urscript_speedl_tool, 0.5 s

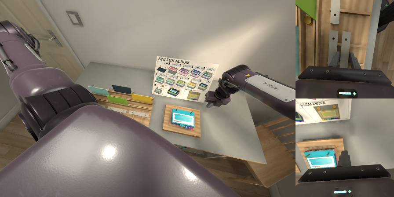R 385 598 314, 1 100 0, 98 -1 -21, 0. L -410 719 348, 25 97 -5, -20 0 -98, 33. Base. Head 39 58. Camera 752, 0 85 52, 100 0 0

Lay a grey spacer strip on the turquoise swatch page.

speedl(in_tool([0.000, 0.000, 0.000, 0.00, 0.00, 0.00]), a=5) # right
rq_move(255) # right
speedl(in_tool([-0.002, 0.001, 0.007, 0.00, 0.00, 0.00]), a=5) # left
rq_move(255) # left
set_base([0.000, 0.000, 0.000])
set_head([0.00, 0.00])
